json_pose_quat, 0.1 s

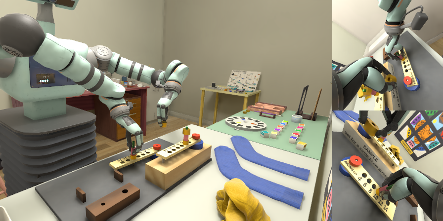R 496 37 71, 1 -3 -100, 100 -9 2, 10, tips 13 27 104, 20 50 105, 5 50 105. L 527 153 144, 0 -1 -100, -26 97 -1, 11, tips 13 -23 104, 13 -55 105, 6 -38 53. Camera 923 -402 369, -55 80 -25, 82 58 4
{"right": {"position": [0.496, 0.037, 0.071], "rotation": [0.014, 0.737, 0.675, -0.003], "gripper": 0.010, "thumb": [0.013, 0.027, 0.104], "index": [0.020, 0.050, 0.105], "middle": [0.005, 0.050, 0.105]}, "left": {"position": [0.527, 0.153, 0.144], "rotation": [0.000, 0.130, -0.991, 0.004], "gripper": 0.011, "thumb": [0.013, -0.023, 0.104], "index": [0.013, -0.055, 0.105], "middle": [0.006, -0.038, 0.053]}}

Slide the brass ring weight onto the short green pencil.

{"right": {"position": [0.495, 0.037, 0.071], "gripper": 0.013, "thumb": [0.013, 0.026, 0.104], "index": [0.020, 0.053, 0.105], "middle": [0.005, 0.053, 0.105]}, "left": {"gripper": 0.000, "thumb": [0.015, -0.034, 0.101], "index": [0.015, -0.045, 0.102], "middle": [0.006, -0.037, 0.053]}}
